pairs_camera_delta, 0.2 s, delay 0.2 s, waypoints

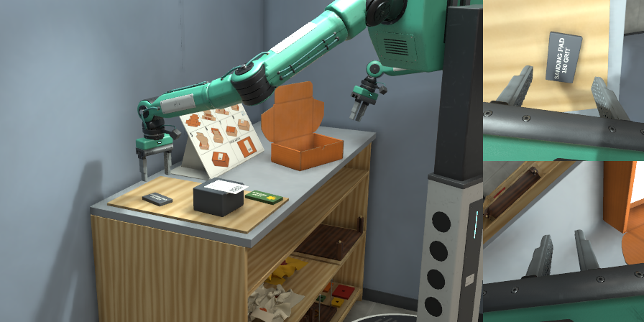R 466 -177 2577, -35 92 18, -73 -15 -67, 30. L -269 41 1989, 1 96 29, -72 21 -66, 79. Base. Camera 730, 0 -95 -30

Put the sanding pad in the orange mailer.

R: position x=+0 y=+0 z=+0 | L: position x=+0 y=+70 z=+27 rotation rx=-0.1 ry=+0.4 rz=+0.1 | base forward=+0 left=+0 turn_left=+0.0
